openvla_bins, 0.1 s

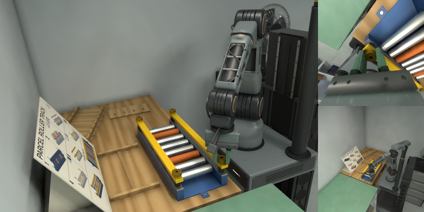R 196 159 852, 8 90 42, -96 -5 29, 27. Base. Camera 616, -8 -91 -42

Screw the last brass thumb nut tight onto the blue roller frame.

128 128 128 128 128 128 114 128 128 128
